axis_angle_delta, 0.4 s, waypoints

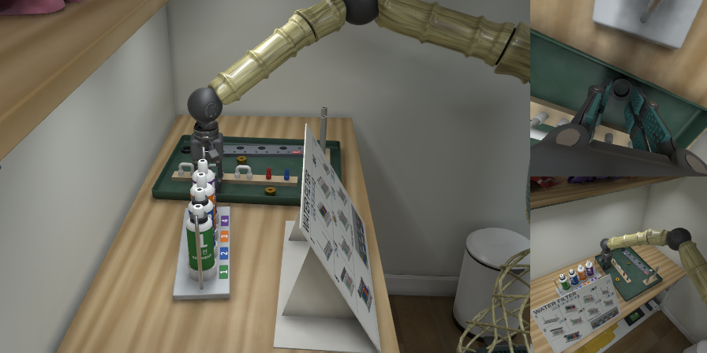R 936 -246 825, 1 0 -100, 100 0 1, 32. Base. Camera 815 1047 1557, -2 -88 -48, -100 2 0

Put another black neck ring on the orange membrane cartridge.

position: -0.1 2.1 14.5; rotation: -0.14 0.18 -0.97 2.0; gripper: 0.0
base: 0.0 0.0 0.0
